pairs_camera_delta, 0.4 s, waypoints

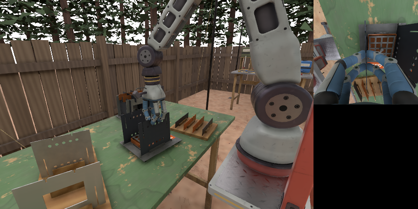R -7 64 647, 7 96 28, -67 -17 73, 0, tips 18 -5 145, 18 7 145, -18 7 146, -18 -5 146. Camera 414, -2 -95 -32

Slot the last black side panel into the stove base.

position x=+0 y=+5 z=+2 thumb thumb_x=-1 thumb_y=-1 thumb_z=+0 index index_x=+0 index_y=+0 index_z=+0 middle middle_x=+0 middle_y=+0 middle_z=+0 ring ring_x=+0 ring_y=+0 ring_z=+0
